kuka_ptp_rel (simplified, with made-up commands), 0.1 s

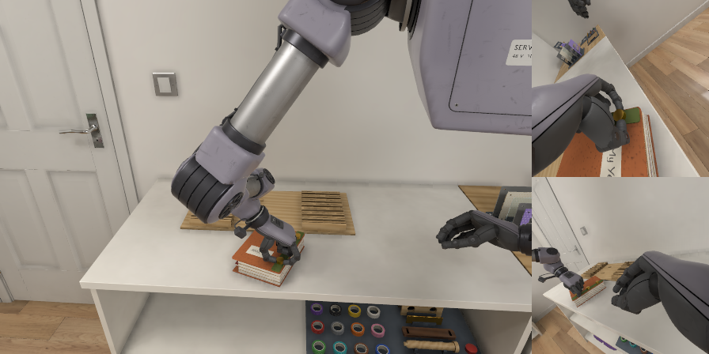R joints -35 -5 117 70 -66 -31, 213 -16 194, -19 83 -53, 92 34 20, 4, tips 15 37 125, 21 57 125, 5 57 125, -12 57 122, -30 58 110. L joints -26 33 94 73 -63 -93, 213 359 49, 1 0 -100, -20 98 0, 7, tips 16 -30 108, 22 -59 109, 5 -45 63, -12 -43 56, -28 -40 51. Torso joints 753. Base. Camera -503 195 690, 85 24 -46, 26 -97 -2

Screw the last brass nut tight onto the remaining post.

L: PTP_REL {A1 3.41, A2 -2.38, A3 -1.67, A4 -4.85, A5 -8.72, A6 -8.50}
L: GRIP(0.0)
